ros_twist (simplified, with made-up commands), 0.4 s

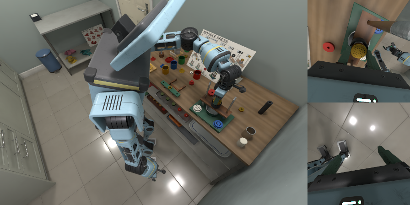R 118 -300 393, 0 0 -100, -2 -100 0, 110. L 536 -19 1005, -1 1 -100, -64 -77 0, 46. Base. Camera 221 -555 1716, -8 60 -80, 100 2 -8

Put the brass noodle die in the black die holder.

right_twist: {linear: {x: 0.000, y: 0.000, z: 0.000}, angular: {x: 0.00, y: 0.00, z: 0.00}}
right_gripper: {position: 0.110}
left_twist: {linear: {x: 0.001, y: 0.001, z: -0.024}, angular: {x: 0.00, y: 0.00, z: 0.00}}
left_gripper: {position: 0.043}
cmd_vel: {linear: {x: 0.000, y: 0.000}, angular: {z: 0.000}}
